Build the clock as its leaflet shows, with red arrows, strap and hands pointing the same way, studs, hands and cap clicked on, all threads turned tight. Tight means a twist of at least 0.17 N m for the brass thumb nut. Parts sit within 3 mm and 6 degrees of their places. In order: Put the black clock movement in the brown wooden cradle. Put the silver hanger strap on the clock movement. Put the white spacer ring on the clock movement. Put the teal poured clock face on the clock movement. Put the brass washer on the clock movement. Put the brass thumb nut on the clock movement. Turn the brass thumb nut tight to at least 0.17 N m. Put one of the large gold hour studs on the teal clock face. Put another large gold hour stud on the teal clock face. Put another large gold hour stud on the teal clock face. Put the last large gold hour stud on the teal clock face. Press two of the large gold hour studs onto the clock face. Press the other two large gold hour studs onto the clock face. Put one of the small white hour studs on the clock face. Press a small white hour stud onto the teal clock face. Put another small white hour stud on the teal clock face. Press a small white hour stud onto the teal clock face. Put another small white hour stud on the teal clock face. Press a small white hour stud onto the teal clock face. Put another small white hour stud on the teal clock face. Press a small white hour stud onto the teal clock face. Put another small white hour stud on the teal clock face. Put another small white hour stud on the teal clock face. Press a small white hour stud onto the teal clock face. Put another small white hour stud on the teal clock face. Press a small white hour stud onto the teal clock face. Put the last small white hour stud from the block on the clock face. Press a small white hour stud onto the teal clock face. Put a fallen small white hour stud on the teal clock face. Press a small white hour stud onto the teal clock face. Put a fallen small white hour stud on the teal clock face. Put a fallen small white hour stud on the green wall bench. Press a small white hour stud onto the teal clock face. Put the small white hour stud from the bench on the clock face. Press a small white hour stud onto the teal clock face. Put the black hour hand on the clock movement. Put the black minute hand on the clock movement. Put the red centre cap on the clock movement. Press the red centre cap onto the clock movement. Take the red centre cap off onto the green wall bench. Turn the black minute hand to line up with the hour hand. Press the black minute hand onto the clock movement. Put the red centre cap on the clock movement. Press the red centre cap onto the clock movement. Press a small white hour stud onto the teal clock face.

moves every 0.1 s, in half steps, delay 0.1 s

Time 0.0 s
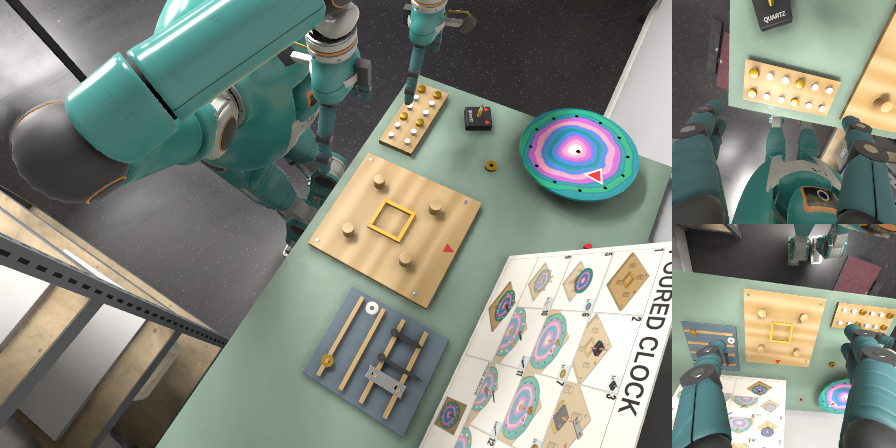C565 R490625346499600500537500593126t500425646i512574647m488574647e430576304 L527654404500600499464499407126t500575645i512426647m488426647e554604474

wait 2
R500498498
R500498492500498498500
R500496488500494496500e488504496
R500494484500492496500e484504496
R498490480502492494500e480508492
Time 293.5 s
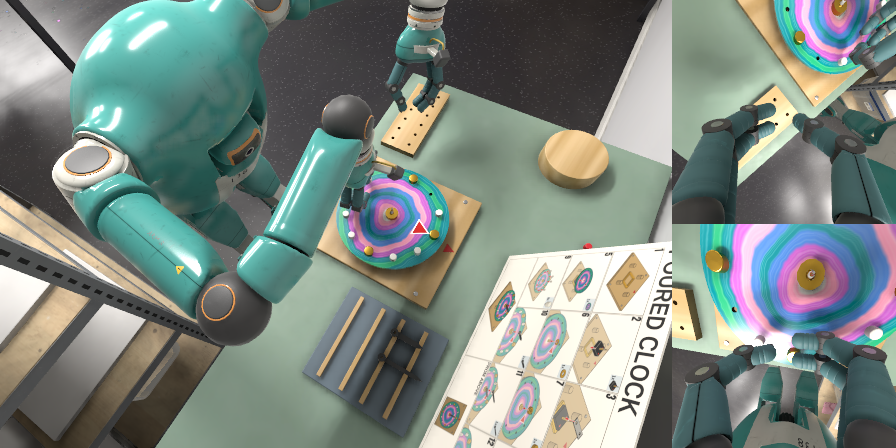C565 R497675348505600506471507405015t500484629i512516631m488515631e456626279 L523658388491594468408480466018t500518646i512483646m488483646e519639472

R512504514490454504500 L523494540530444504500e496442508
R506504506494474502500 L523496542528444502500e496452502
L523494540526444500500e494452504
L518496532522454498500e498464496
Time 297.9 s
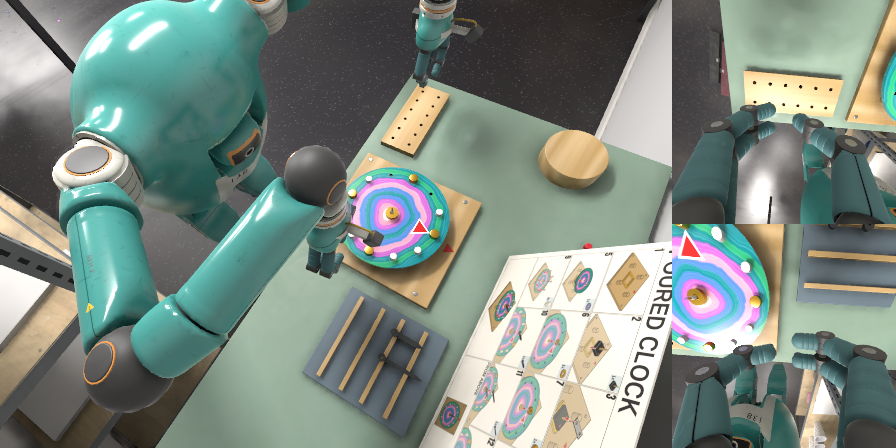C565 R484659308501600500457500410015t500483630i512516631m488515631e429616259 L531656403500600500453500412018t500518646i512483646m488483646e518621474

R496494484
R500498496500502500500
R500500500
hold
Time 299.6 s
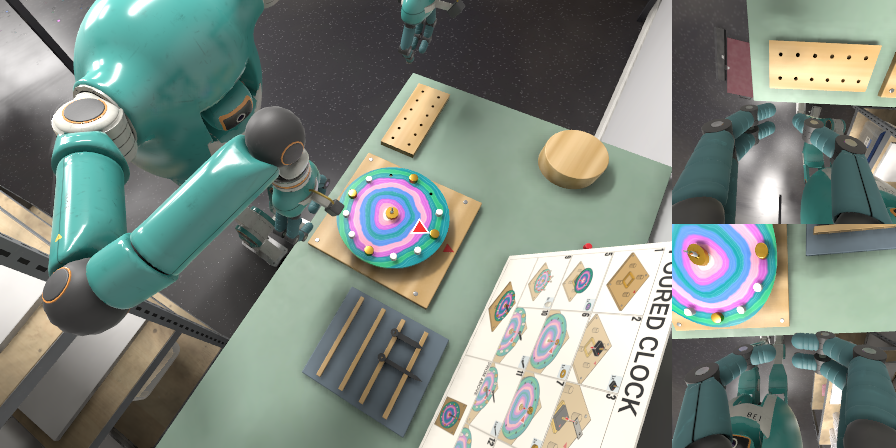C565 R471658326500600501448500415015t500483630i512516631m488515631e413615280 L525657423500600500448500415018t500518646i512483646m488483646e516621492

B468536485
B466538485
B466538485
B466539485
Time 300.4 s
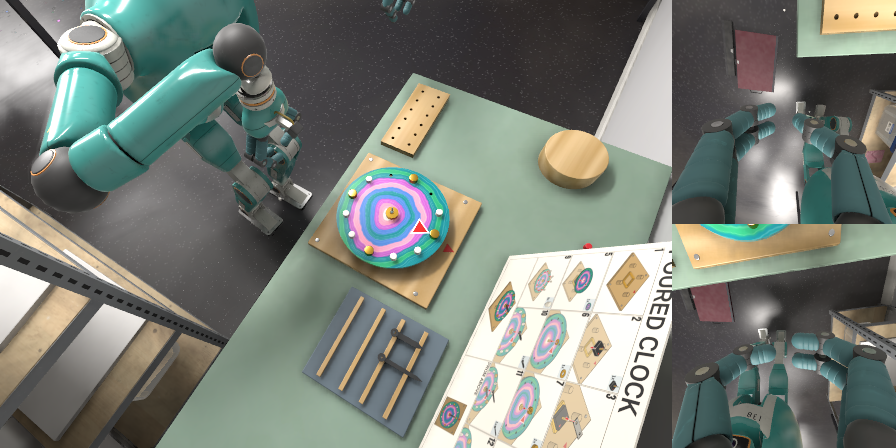C565 R456657363500600500441500420015t500483630i512516631m488515631e394615322 L519657454500600500440500420018t500518646i512483646m488483646e516621523

B472532487
B474529489
B477526490
B480522491
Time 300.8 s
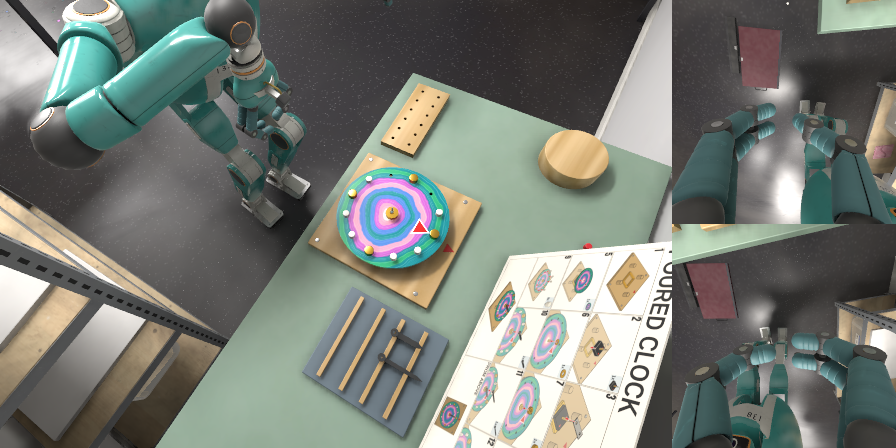C565 R451657378500600500438500422015t500483630i512516631m488515631e388615340 L517657468500600500438500422018t500518646i512483646m488483646e517621537

B483519492
B487515494
B491510496
B494506498
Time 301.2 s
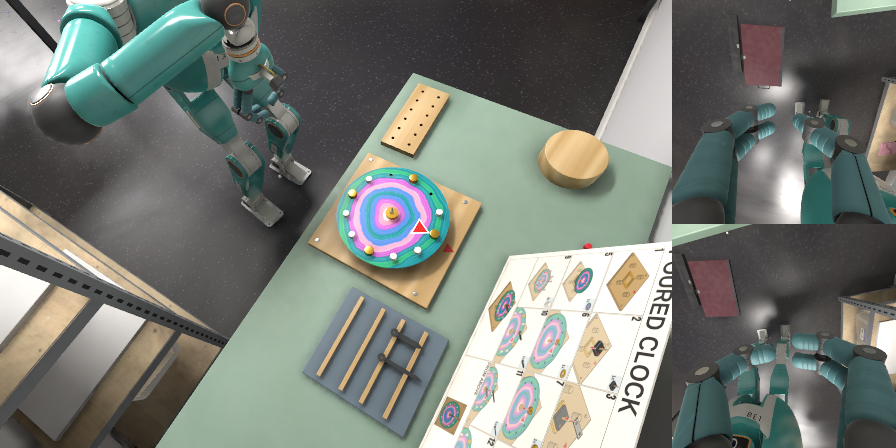C565 R449657387500600500436500423015t500483630i512516631m488515631e384615352 L516657475500600500436500423018t500518646i512483646m488483646e518621545

L500500496
hold
hold
hold
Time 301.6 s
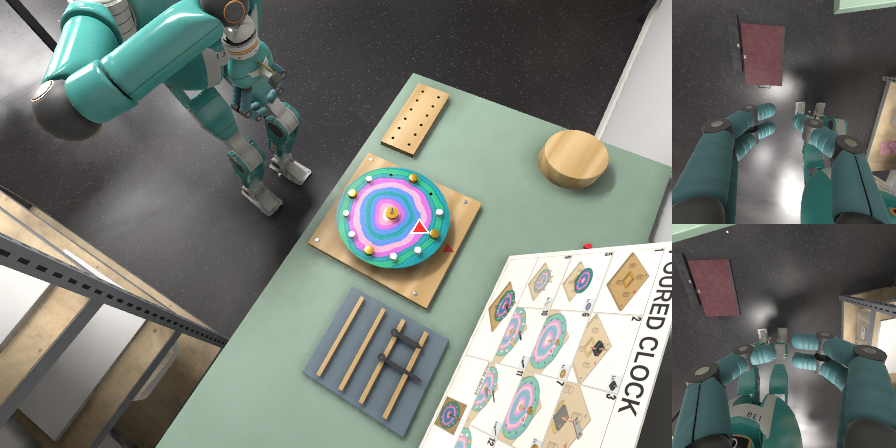C565 R448657388500600500436500423015t500483630i512516631m488515631e383615354 L516657476500600500436500423018t500518646i512483646m488483646e518621547

hold
hold
R500502500 L500502500
R500510500e504516498 L500510500e502514498
R500518500e506530496 L500518500e504526496
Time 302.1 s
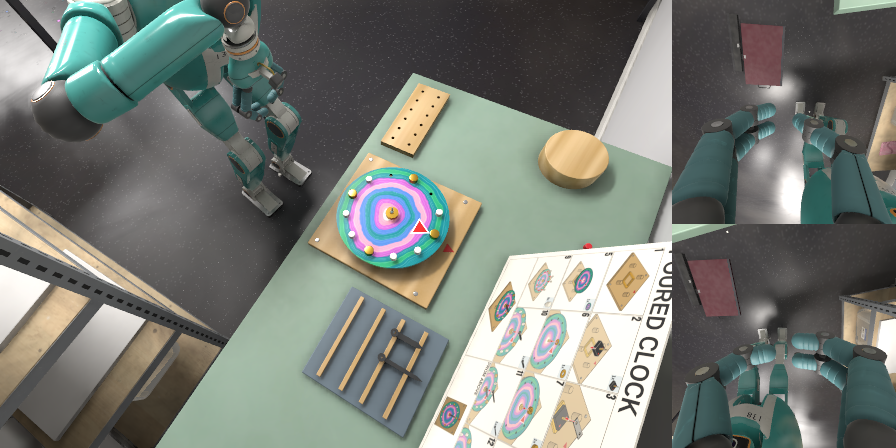C565 R448658388500600500436500423015t500483630i512516631m488515631e383615354 L516657476500600500436500423018t500518646i512483646m488483646e518621547

R500526500e508540494 L500524500e506536494
R500528500500500500500e508544494 L500528500e508538496
R500536500e510552494 L500536500500500502500e508546494
R500540500e510556494 L500540500e508550494
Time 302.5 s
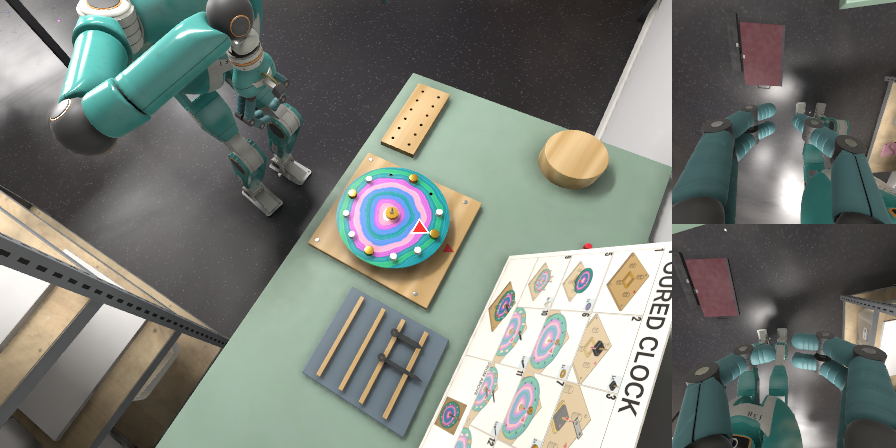C565 R448664388500600501436500423015t500483630i512516631m488515631e385623353 L516663476499600500436500423018t500518646i512483646m488483646e519628546

R500548500e510562494 L500548500e508554496
R500552500e508562494 L500552500e506554498
R500546500e506554494 L500546500e504546498
R500544500e506552494 L500544500e506546498
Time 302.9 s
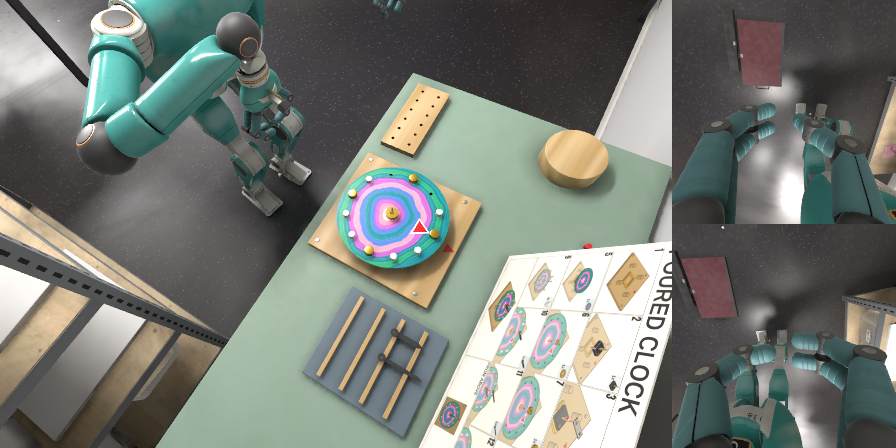C565 R448675388500600501436500423015t500483630i512516631m488515631e386636351 L516674476499600500436499423018t500518646i512483646m488483646e520640546

R500544500e506552494 L500544500e506548496
R500546500e506552494 L500546500e506548496
R500546498e508552496 L500546500e506548498
R500544500e508552496 L500544500e506546496
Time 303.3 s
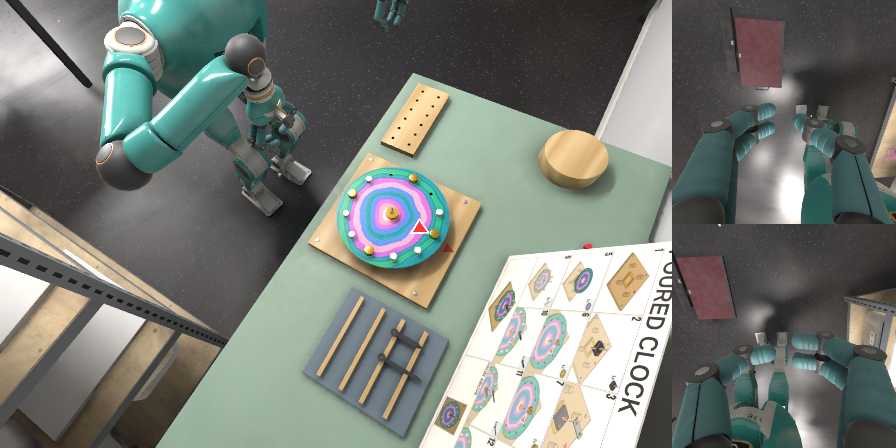C565 R448685388500600501436500423015t500483630i512516631m488515631e388648350 L516684476499600500436499423018t500518646i512483646m488483646e521650546

R500544500e508550496 L500544500e506546496
R500544500502500502500e508552494 L500546500e506546496
R500544500e508552494 L500546500e506546496
R502546500500500500500e508554494 L502544498e506546496
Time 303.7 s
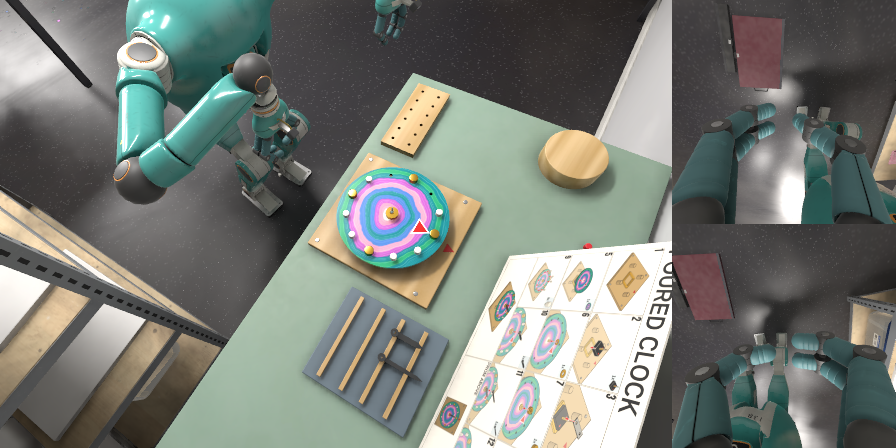C565 R448694388499600501436501423015t500483630i512516631m488515631e389659349 L516694476499600500436499423018t500518646i512483646m488483646e522661545

R500540500e508548494 L502540500e506542496
R500542500e508550494 L500542500e506544496
R500542500e508548494 L500542500e506544496
R500542500e508548494 L500540500e506542496
